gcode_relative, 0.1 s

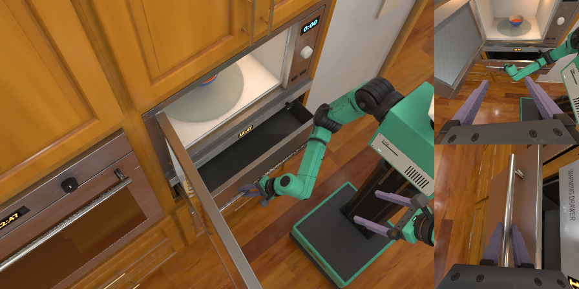R 474 -326 929, 44 -56 -70, 0 -78 62, 18. L 378 36 1403, 9 -75 -66, -99 -14 2, 80. Camera 849 75 2362, -26 -39 -88, -79 61 -4

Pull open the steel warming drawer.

T1 G91 G1 X-0.4 Y21.3 Z-0.2 A0.0 B0.0 C0.0 S0.0
T2 G91 G1 X0.1 Y-1.8 Z0.1
